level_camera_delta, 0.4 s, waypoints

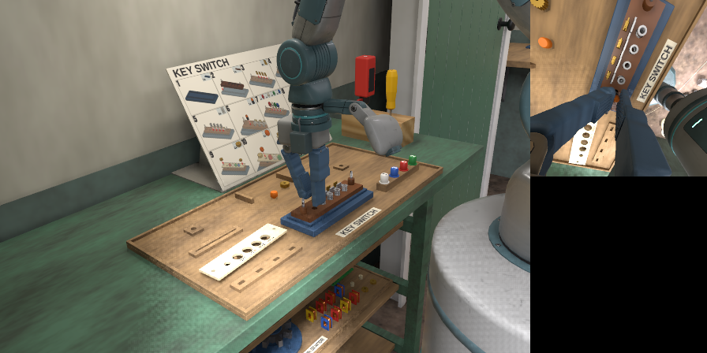R 71 378 761, 4 100 -3, 79 -5 -62, 7. Camera 442, -2 40 92, 100 6 0

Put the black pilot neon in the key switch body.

R501510500503500503497
